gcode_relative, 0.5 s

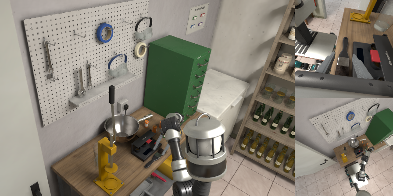R 389 -262 58, -4 73 -68, 100 5 0, 63. Camera -279 794 1319, 51 -66 -55, -75 -66 9

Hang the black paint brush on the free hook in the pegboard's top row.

G91 G1 X-1.3 Y-0.2 Z-10.4
